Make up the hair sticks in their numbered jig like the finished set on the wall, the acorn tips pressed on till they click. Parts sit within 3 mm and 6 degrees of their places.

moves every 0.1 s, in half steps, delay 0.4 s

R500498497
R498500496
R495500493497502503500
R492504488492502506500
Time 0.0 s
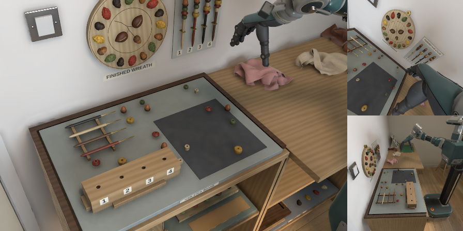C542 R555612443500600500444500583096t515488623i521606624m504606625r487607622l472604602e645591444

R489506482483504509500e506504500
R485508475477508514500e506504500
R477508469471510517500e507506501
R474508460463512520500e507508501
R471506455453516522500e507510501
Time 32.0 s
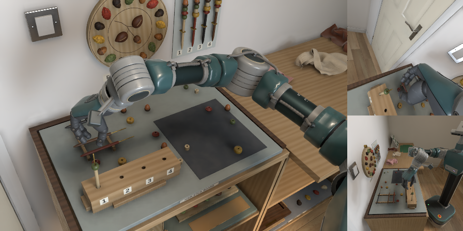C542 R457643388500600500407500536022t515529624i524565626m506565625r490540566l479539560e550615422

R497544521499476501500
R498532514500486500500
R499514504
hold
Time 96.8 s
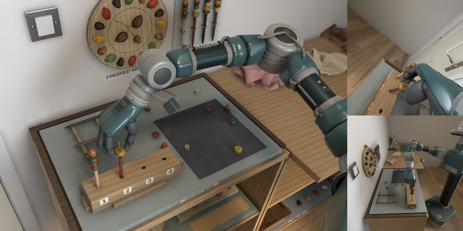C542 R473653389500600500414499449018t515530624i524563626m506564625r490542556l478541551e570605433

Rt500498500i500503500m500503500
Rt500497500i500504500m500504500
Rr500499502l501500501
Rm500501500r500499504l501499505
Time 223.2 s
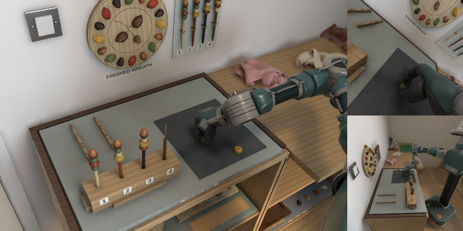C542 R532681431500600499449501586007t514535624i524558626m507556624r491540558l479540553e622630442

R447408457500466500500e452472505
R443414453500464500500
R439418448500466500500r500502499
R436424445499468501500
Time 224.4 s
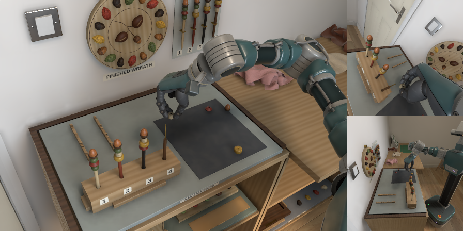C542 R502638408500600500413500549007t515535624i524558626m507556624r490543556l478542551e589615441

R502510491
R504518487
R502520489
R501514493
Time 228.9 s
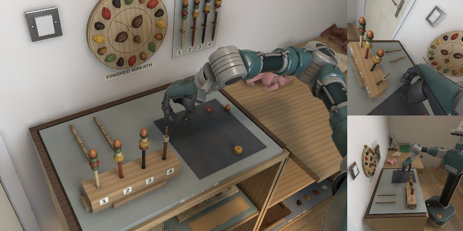C542 R510650419500600500413500550019t515530624i524564625m507564626r490540565l478539559e605621443

Rt500499500i499502501m500500499
Rt500490502i499512503m499493494
Rt500475502i498526502m498481476
Rt501468500i495533499m499482462
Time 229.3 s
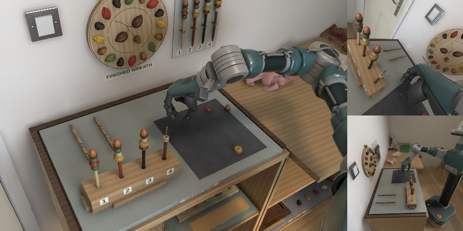C542 R510651420500600500413500550019t515530624i524564625m507564626r490540566l478539559e605621443

Rt501468497i496529496m500489461
Ri495517496m501497476
Ri495507498
Rm501499494
Rm500500495
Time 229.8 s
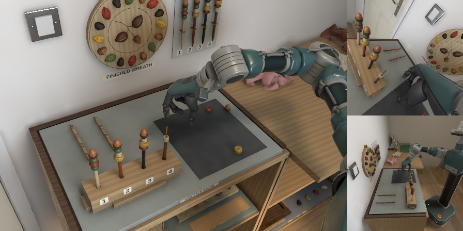C542 R510651420500600500413500550051t515504626i521594627m505544594r490540566l478539559e605621443

hold
R507504507t500510501i500495501
R517516523t500515501i500490502
R529528542t499515498i500488501
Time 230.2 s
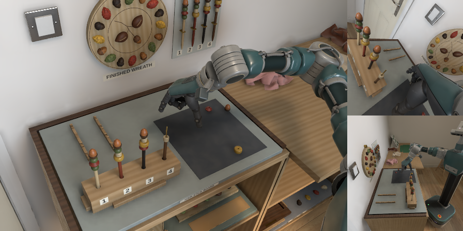C542 R510651420500600500413500550071t515489623i515606624m506543576r490540566l478539559e605621443

R537538558t499512492i500487495
R541544567t500513484i500489491
R546548571t501510485i500489484
R547548573t501510490i501489487
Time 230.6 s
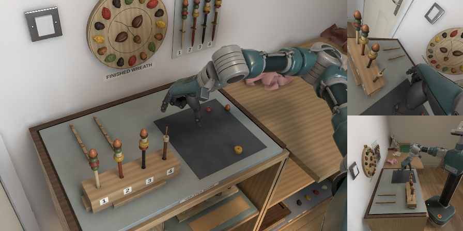C542 R512653423500600500413500550056t516500624i515598625m506543574r490540566l478539559e611623443

R546546574500500500500t500504496i501489492
R546546574t500503499i501496497
R546546574t501504499i501498499
R549546574t500501499i500498499
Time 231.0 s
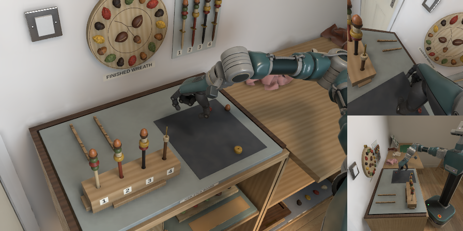C542 R521662437500600500413500550032t516515609i515581613m506543574r490540566l478539559e625626441

R547546573t500503499i500495499m500500499r500500499l500500499
R544542570t500502500i500498500m500500501r499500500l501500500
R538536562t500501500i500498500m501500500
R534528552i500501500m500500501r500500501l500500501
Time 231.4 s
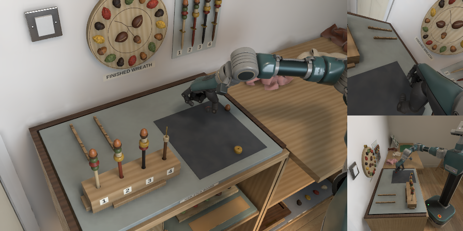C542 R530672453500600499413500549024t516520607i517574608m506543574r490540566l478539559e636627438

R527520541t501500500
R518512527
R509506511t500501500
hold
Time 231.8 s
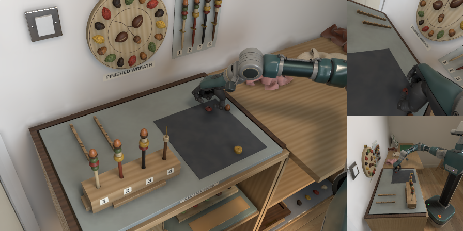C542 R538680467500600499413500550020t516522606i517571607m506543574r490540566l479539559e641627436

R500498497
hold
R496506496
R490522493
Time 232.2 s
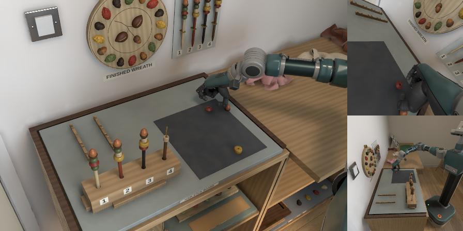C542 R542683472500600499413500550020t517522606i517572607m506543574r490540566l478539560e642627435

R488534495
R493534496
R498528496t501505500i501495500
R501516496
R500508497
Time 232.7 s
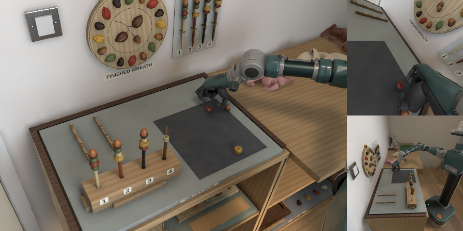C542 R540686472500600499413500550020t517523606i517572607m506543574r490540566l478539560e640627436

Ri500496500
Ri500496500
Rt500501500i500496501
Rt500503500i500496501
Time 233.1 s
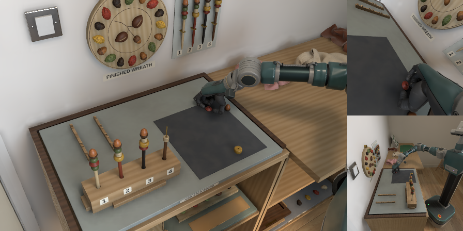C542 R540691472500600499413500550014t517526606i518568607m506543574r490540566l478539560e639628436

Rt500500499i500499500m500500499r500500499l501500499
Rt500502499i500498499m500500497r500500497l501500497
hold
Rt500504499i500496499m500500497r500500497
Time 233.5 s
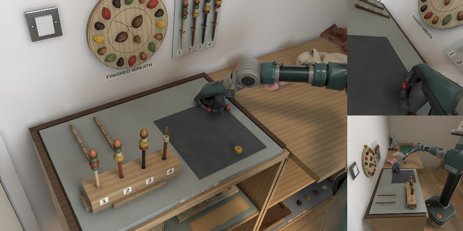C542 R539691472499600500413500550011t517528606i518564607m506543574r490540566l478539560e639628436

Rm500500497r500500497l500500498
Rm500500497r500500497l500500498
Rm500500497r500500497l500500498
Rm500500497r500500497l500501498
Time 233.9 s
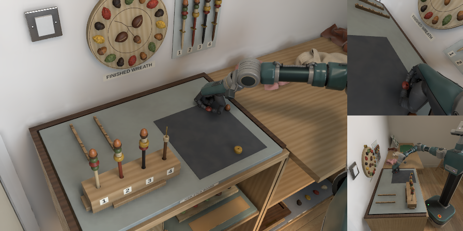C542 R539691472499600499413500550010t517529606i518564607m506543572r490540564l479539557e639628436

R501498499
R501494499m500501497r500501498l500501498
R501480496
R497464492
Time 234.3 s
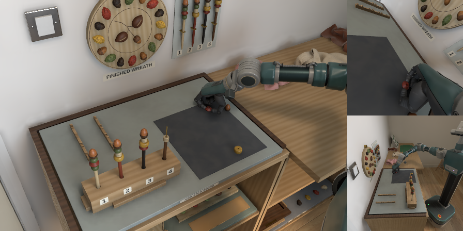C542 R539691472499600500413500550009t517529606i518564607m506543568r490540560l479539555e639628436

R489446479i501495498r499502499l500501499
R480434463500498500500
R469426445
R463426434
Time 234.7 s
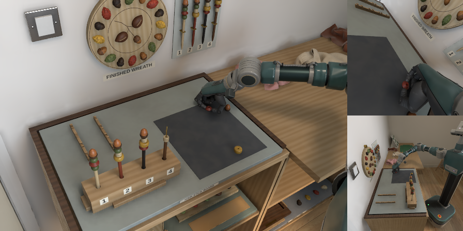C542 R540689472500600499413500550010t517530606i518564608m506544565r490540558l478541553e640628436

R460430426e472492513
R458434424e465490514
R457438423
R456442420
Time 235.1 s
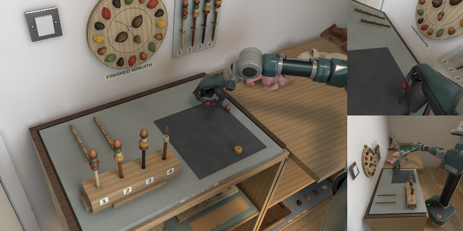C542 R535676464500600500413500549009t517530606i518564608m506544565r490542557l478542552e638627437

R455444419
R454446417
R455448416
R453450414
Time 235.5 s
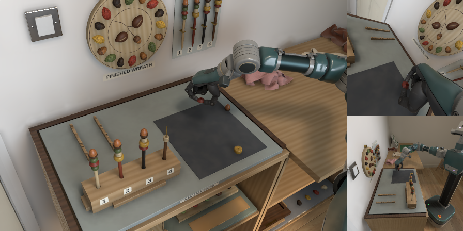C542 R527663449500600500413500549009t517530606i518564608m506544565r490542557l478542552e629625440

R453454414e422468505
R452458413e419466502
R455464416e421470498
R459474423e422480494
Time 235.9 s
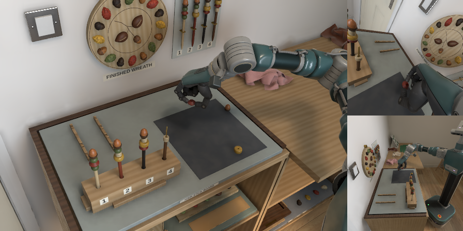C542 R517652432500600500413500549009t517530606i518564608m506544565r490542557l478542552e615624443

R466482434e436484493
R472490448e446490491
R481494464e466492493
R492498482
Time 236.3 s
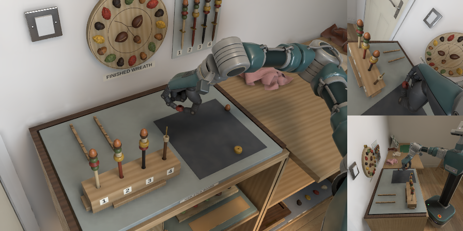C542 R508644415500600500413500549009t517530606i518564608m506544565r490542557l478542552e598618443

hold
hold
hold
hold
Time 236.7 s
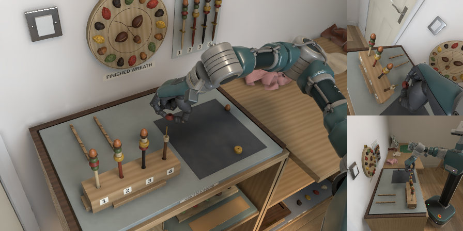C542 R503642406500600500413500549009t517530606i518564608m506544565r490542557l478542552e590616441

hold
R500500497
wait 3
R497508492
R494516486
R495518487
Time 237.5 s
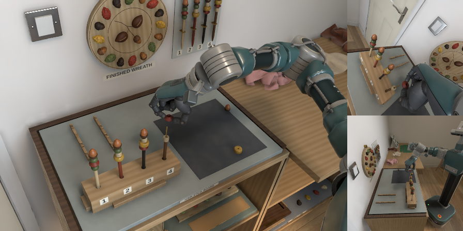C542 R503643406500600499413500549009t517530606i518564608m506544565r490542557l478542552e590616441

R498514493
R503516497
R501516499
R501510499
R500504497t500501500i501495497
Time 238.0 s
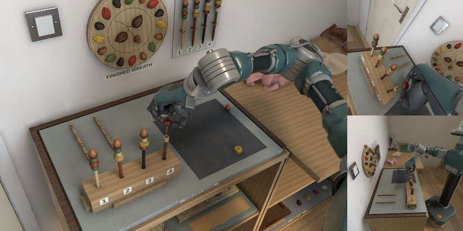C542 R502646404500600499413500549009t517530606i518564608m506544565r490542557l478542552e589617441

hold
hold
R499516499
R497532500
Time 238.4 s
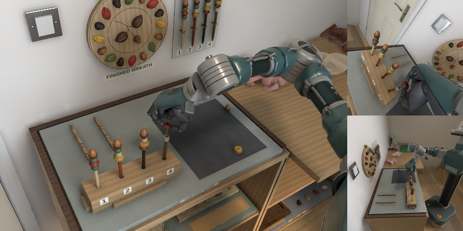C542 R502648405500600499413500549009t517530606i518564608m506544565r490542557l478542552e589618441

R499540501
R499532501i500497499
R499520499t500501500i500499500
R500508497t500499500i500501500
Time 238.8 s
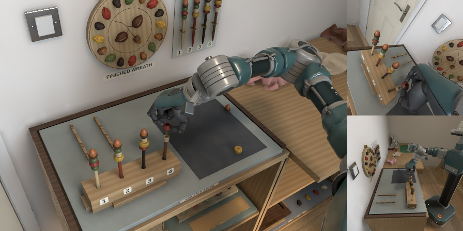C542 R501650405500600499413500549010t518529607i518563607m506544565r490542557l478542552e589620442

Rt500498500i500501500
Rt500497500i500502499
Rt500497500i500502500
hold
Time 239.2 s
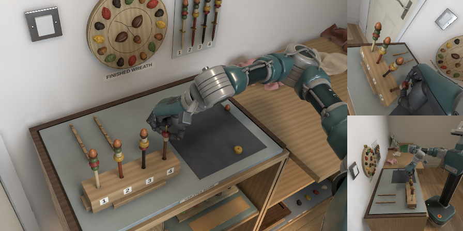C542 R501656405500600499413500549010t518529607i518564607m506544565r490542557l478542552e590622442

R500494497m500499504r500499502l500500502
R501476496i500501501m500500506r500499504l501497503
R504454498t499501500m500499507l501498504
R521442503t499501499m500500505l500499502
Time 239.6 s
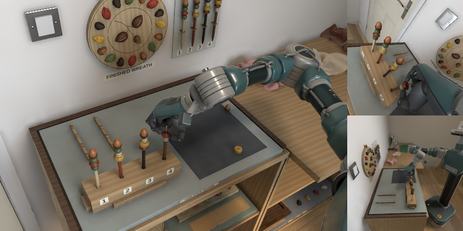C542 R501656405500600499413500549015t518525607i518566607m506544565r490542557l478542552e590622442

R542446511m500500504r500500502l500500502
R557468517i499501500r500500502l500500502
R562494518e568496505
R552516514r500500502l501500502
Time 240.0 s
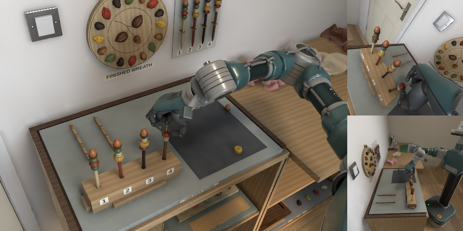C542 R502649406500600499413500549015t517525607i518567608m506543572r490541561l478540556e590619442

R536522508r500500502
R519518503501500499500r500500502
Rl500500501
Rr500499501
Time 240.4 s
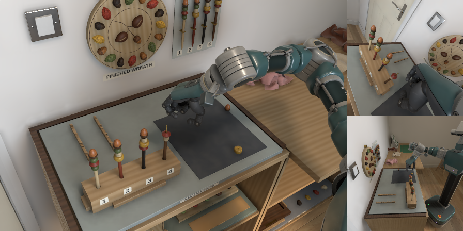C542 R514646410500600500413500549015t517526606i517568608m506544574r490541563l478539558e603618443

R500500497
hold
Rt501498504i500504506m500500504
Rt501488514i500515515m499505523
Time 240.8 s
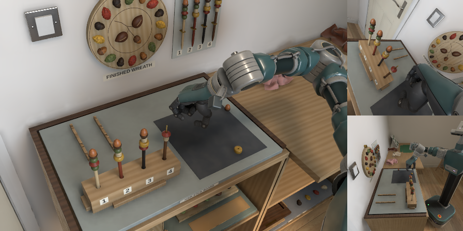C542 R516649411500600500413500549015t517526606i517568608m506544574r490541565l478539559e606619443

Rt500475518i503528517m499528544
Rt499468513i505530510m500552545
Rt500474504i506521502m501552528
Rt498486499i504508499m501538508
Rt498494498i503503499m501518500
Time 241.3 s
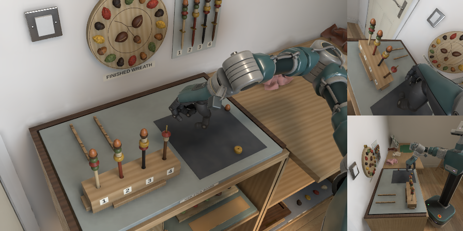C542 R516649411500600500413500549037t518515619i517584623m505548598r490540566l478539559e606620443

hold
hold
Rt500499500m500501500
Ri500502499
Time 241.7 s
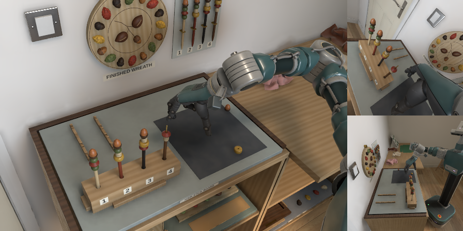C542 R516649411500600500413500549096t516489624i523604625m506603626r490540566l478539559e606620443

hold
Rt500506501i500499500m500499500
R511506499t500511501i500495500m500493500
R526516504500498500500t500512501i500491500m500488500
R542528511500492500500t500513500m500488500
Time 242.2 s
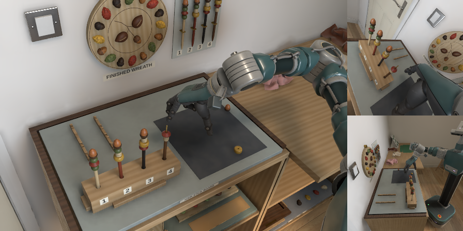C542 R516649411500600500413500549096t515487623i524603625m506606625r490540566l478539559e606620443

R552534514500486500500t500513500m500488500
R559538518500480500500t500513500i500495499m500488500
R563542520500476500500t500514500i500491499m500488500
R566544519500472500500t500513500i500490500m500488500
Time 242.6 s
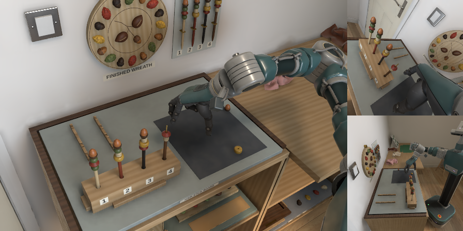C542 R519651412500600500412500548081t515499624i523593627m506597625r490540566l478539559e612621443

R565544518500472500500t500510500i500489500m500488500
R565542518500470500500t500507500i500488500m500488500
R563542520500470500500t500501500i500488500m500495500
R563542520500472500500t500502500i500494500m500496500
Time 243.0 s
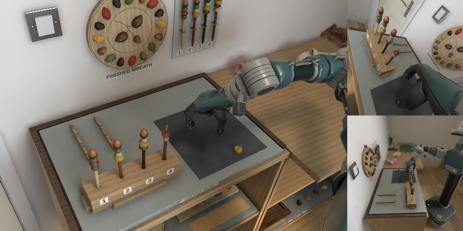C542 R531659416500600500406500535054t515515624i523585625m506583625r490540566l478539559e633624439

R562540518500476500500t500499500i500499500
R557536517500480500500t500505499i500499499m500496499r500500499l501500499
R550532516500484500500t500501500i500498500m500499500r500500501l501500500
R543526512500488500500t500503499i500497499m500498499r500501500e542498465
